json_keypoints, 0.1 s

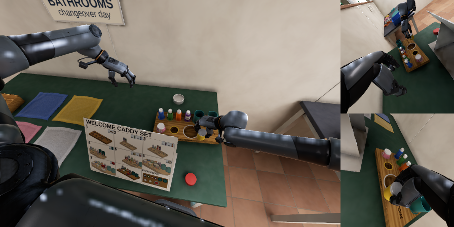R 514 -41 115, 0 0 -100, 50 86 0, 36, tips 17 19 124, 26 72 125, 6 71 125, -14 43 56. L 572 397 289, -1 0 -100, -30 95 0, 61, tips 17 -8 124, 27 -86 125, 6 -86 124, -13 -40 67. Base. Head 16 52. Camera 123 21 736, 59 17 -79, 28 -96 0
{"right": {"points": [514.4, -41.6, 234.8, 499.9, -65.8, 114.8, 528.3, -17.1, 114.8], "thumb": [16.6, 18.8, 123.7], "index": [25.8, 72.3, 125.1], "middle": [5.6, 71.0, 124.7], "ring": [-13.6, 43.0, 56.0]}, "left": {"points": [573.5, 397.9, 409.2, 560.0, 436.0, 289.2, 584.6, 358.8, 289.2], "thumb": [16.5, -8.2, 123.7], "index": [27.1, -85.7, 124.8], "middle": [5.6, -85.5, 124.4], "ring": [-13.1, -40.2, 66.6]}, "base": [0.0, 0.0, 0.000], "head": [0.282, 0.907]}

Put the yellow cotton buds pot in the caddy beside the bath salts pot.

{"right": {"points": [526.9, -19.2, 237.6, 518.3, -38.0, 117.6, 534.8, -0.2, 117.6], "thumb": [17.7, 31.8, 121.8], "index": [24.8, 65.1, 124.0], "middle": [5.6, 66.1, 123.6], "ring": [-13.5, 43.0, 55.9]}, "left": {"points": [573.5, 397.9, 409.3, 559.9, 436.1, 289.2, 584.4, 358.5, 289.3], "thumb": [16.6, -7.9, 123.7], "index": [27.0, -85.6, 124.8], "middle": [5.6, -85.3, 124.4], "ring": [-13.2, -40.2, 66.7]}}
